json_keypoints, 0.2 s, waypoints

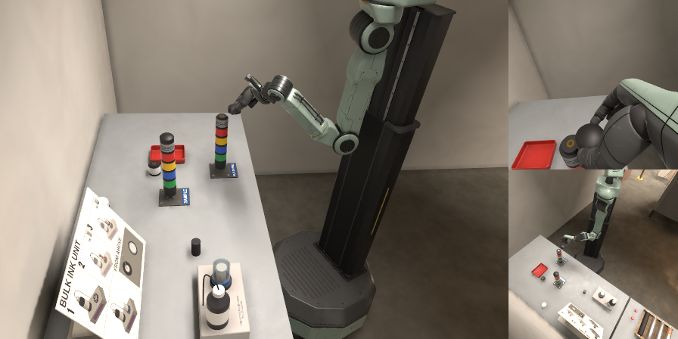R 379 -304 329, 50 -41 -76, -64 -77 0, 27, tips 20 24 149, 20 86 150, 8 54 76, -14 52 67. Base. Camera 1097 879 1106, -45 -65 -61, -85 52 8
{"arm": {"points": [319.3, -254.6, 420.2, 394.2, -286.2, 328.8, 364.0, -322.6, 328.8], "thumb": [19.7, 23.8, 148.6], "index": [20.0, 86.0, 149.9], "middle": [8.2, 54.3, 75.7], "ring": [-14.2, 52.2, 67.4]}, "base": [0.0, 0.0, 0.000]}

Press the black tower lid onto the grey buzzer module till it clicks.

{"arm": {"points": [337.1, -269.7, 414.2, 407.1, -307.2, 322.8, 386.4, -332.0, 322.9], "thumb": [21.6, 50.2, 142.5], "index": [23.6, 60.9, 143.6], "middle": [8.2, 54.3, 75.6], "ring": [-14.2, 52.2, 67.5]}, "base": [0.3, 0.0, 0.000]}
